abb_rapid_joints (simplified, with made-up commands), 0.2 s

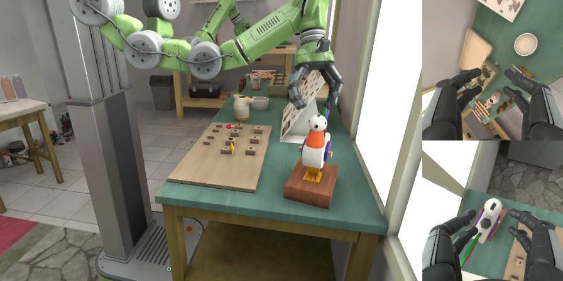R joints -12 44 23 55 41 -158 -130, 665 -175 268, 13 -39 -91, -95 -30 0, 58, tips 19 -37 147, 18 37 146, -18 37 147, -18 -37 146. L joints 63 -9 85 56 61 -125 21, 387 626 321, 49 30 -82, -70 -43 -57, 40, tips 18 28 146, 18 -28 147, -18 -28 146, -18 28 146. Torso joints 719. Base. Camera 611 -917 490, -27 87 -41, 96 28 -4
T_ROB_R: MoveAbsJ [-12.3,43.5,23.1,55.1,41.1,-157.6,-130.4], v10, fine, tool0;
T_ROB_R: g_MoveTo 57.9;
T_ROB_R: Set_thumb [18.8,-36.9,146.9];
T_ROB_R: Set_index [18.4,37.0,146.4];
T_ROB_R: Set_middle [-18.4,37.0,146.9];
T_ROB_R: Set_ring [-18.4,-36.7,146.2];
T_ROB_L: MoveAbsJ [62.6,-9.3,84.8,56.3,61.3,-124.9,21.0], v10, fine, tool0;
T_ROB_L: g_MoveTo 39.7;
T_ROB_L: Set_thumb [18.3,27.9,146.3];
T_ROB_L: Set_index [18.4,-27.8,146.7];
T_ROB_L: Set_middle [-18.4,-27.7,146.1];
T_ROB_L: Set_ring [-18.4,28.1,146.4];
Set_torso [718.8];
Set_base [0.0,0.0,0.0];

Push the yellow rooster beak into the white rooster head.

T_ROB_R: g_MoveTo 70.5;
T_ROB_R: Set_thumb [18.8,-47.9,148.9];
T_ROB_R: Set_index [18.4,48.0,148.9];
T_ROB_R: Set_middle [-18.4,48.0,148.4];
T_ROB_R: Set_ring [-18.4,-47.7,148.7];
T_ROB_L: g_MoveTo 40.1;
T_ROB_L: Set_thumb [18.3,28.0,146.3];
T_ROB_L: Set_index [18.4,-28.4,146.6];
T_ROB_L: Set_middle [-18.4,-27.8,146.1];
T_ROB_L: Set_ring [-18.4,28.2,146.4];
Set_base [0.0,0.1,0.0];
